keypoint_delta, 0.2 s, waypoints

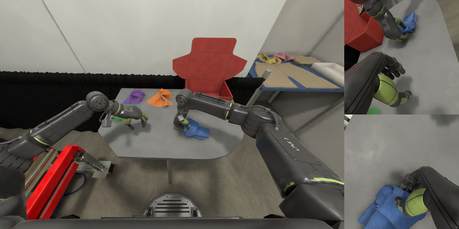R 86 556 386, 59 80 -12, -78 60 16, 11, tips 16 38 121, 21 62 124, 4 66 124, -13 65 121, -27 67 109. L -176 483 350, 0 100 0, -93 0 -37, 41, tips 15 -19 124, 21 -75 125, 4 -75 125, -13 -75 122, -28 -77 109. Base. Head 0 48. Camera 1361, 0 74 67, 100 0 0

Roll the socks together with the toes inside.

R504502500490507500507494497t501509497i499492499m500496500r500495500l500496500 L500500500497499498505499501t500500500i500500500m500500500r500500500l500499500 B501500500
